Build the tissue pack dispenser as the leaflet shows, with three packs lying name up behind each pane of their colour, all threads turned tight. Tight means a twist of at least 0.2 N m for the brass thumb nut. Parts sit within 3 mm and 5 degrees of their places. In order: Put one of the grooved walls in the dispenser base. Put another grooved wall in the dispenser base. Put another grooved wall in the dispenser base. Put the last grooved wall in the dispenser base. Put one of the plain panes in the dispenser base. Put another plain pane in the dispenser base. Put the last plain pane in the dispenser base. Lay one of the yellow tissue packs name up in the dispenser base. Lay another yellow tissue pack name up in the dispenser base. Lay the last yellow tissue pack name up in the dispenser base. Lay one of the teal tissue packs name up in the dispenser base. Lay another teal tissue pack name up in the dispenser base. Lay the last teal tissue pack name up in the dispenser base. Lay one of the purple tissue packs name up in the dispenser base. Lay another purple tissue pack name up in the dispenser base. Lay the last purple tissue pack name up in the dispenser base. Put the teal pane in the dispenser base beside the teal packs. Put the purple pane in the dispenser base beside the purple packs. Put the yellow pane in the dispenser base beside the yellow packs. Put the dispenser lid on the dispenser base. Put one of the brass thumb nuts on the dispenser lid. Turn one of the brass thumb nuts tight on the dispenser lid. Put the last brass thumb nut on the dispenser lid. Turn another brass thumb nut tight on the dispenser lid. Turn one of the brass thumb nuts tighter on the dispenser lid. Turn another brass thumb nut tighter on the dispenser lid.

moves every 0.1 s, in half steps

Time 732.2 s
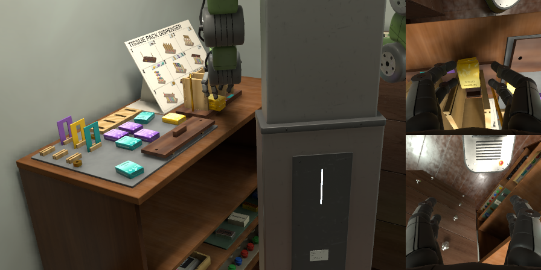C524 R592628612500600500400500498126t518426647i518574647m482574647r482426647e616586541 L503641666494600506434501425060t518538647i518462646m482462647r482538647e508597589

L454496443497564499500
L438510442497562499500
R499500498 L423522444497544499500
L412530448
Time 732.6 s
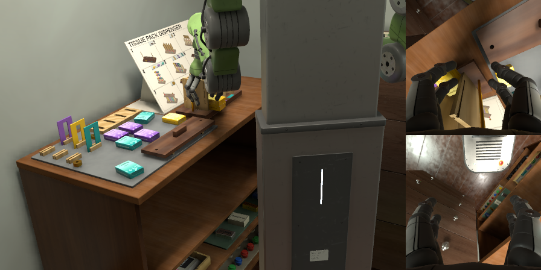C524 R592628612500600500400500498126t518426647i518574647m482574647r482426647e616586541 L490644654498600507411501454060t518538647i518462646m482462647r482538647e506599578

L408532459498488501500
L413530469498460501500
L424528486498444501500
L437526500498438501500
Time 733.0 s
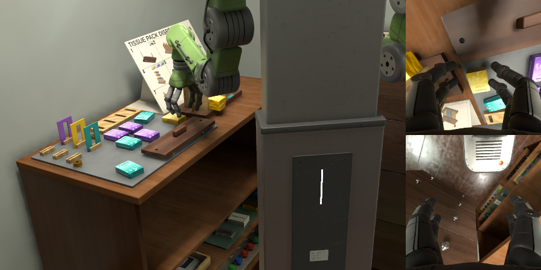C524 R592628612500600500400500498126t518426647i518574647m482574647r482426647e616586541 L474650649497600505424501435060t518538647i518462646m482462647r482538647e504600575

L457520512498448501500
L478512520498466501500
L495506518500484500500
L501500511500494500500
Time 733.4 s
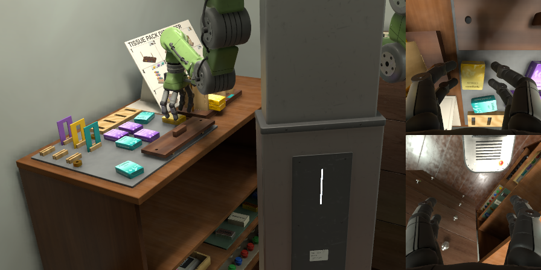C524 R592628612500600500400500498126t518426647i518574647m482574647r482426647e616586541 L468653652496600503444500417060t518538647i518462646m482462647r482538647e501600580

hold
L502498499501500502500
hold
hold
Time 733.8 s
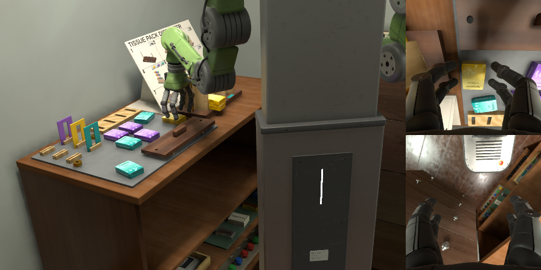C524 R592628612500600500400500498126t518426647i518574647m482574647r482426647e616586541 L468653653495600503445500417060t518538647i518462646m482462647r482538647e501600581

L499510498
L499524498
L501532497
L501528497
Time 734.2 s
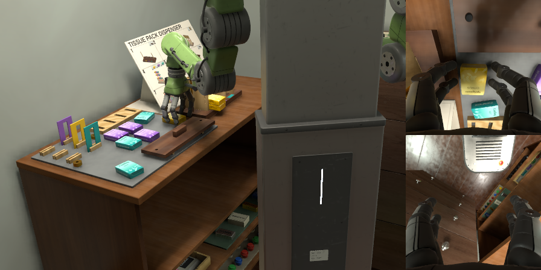C524 R592628612500600500400500498126t518426647i518574647m482574647r482426647e616586541 L468658653496600503445500417060t518538647i518462646m482462647r482538647e501600580

L501516497
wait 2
Lt500497500i500503500m500503500r500497500
Lt500492500i500508500m500509500r500491500
Lt500498500i500502500m500502500r500497500
